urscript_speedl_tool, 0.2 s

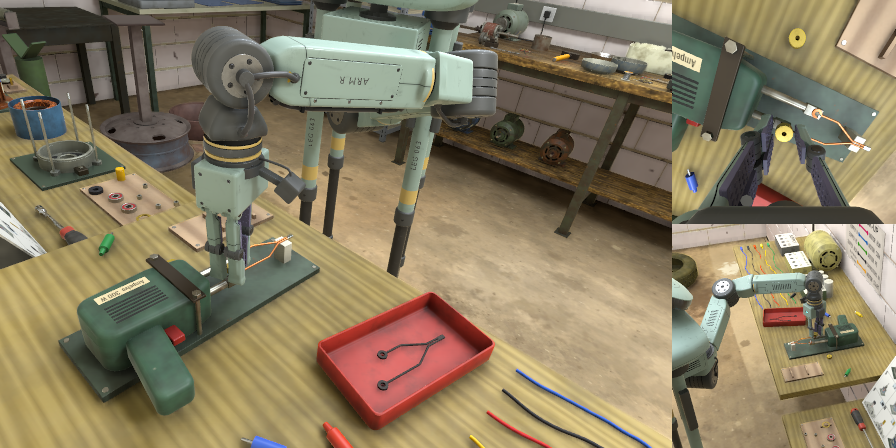R -93 366 470, 0 100 0, 30 0 95, 27. Camera 1336, 6 53 84, 99 -11 0

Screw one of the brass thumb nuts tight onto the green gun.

speedl(in_tool([0.001, 0.004, -0.001, 0.00, 0.00, -1.90]), a=5)
rq_move(198)
